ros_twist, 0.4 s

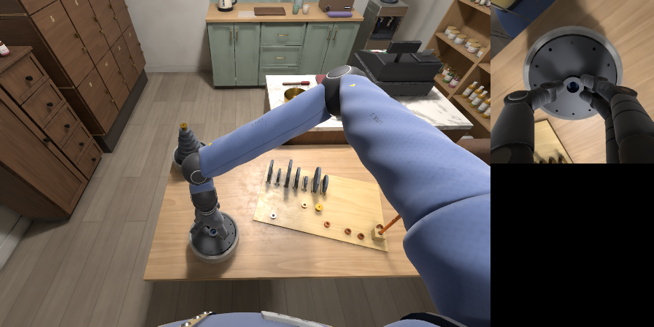R 493 124 890, 0 0 -100, 59 80 0, 27, tips 0 -26 176, 15 23 178, -15 24 178. Base. Head 0 50. Camera 135 -2 1729, 64 0 -77, 0 -100 0

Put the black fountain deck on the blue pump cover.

twist: {linear: {x: 0.000, y: 0.001, z: -0.022}, angular: {x: 0.00, y: 0.00, z: 0.00}}
gripper: {position: 0.013}
thumb: {thumb_x: 0.000, thumb_y: 0.000, thumb_z: 0.000}
index: {index_x: 0.000, index_y: 0.000, index_z: 0.000}
middle: {middle_x: 0.000, middle_y: 0.000, middle_z: 0.000}
cmd_vel: {linear: {x: 0.000, y: 0.000}, angular: {z: 0.000}}
head: {pan: 0.00, tilt: 0.00}
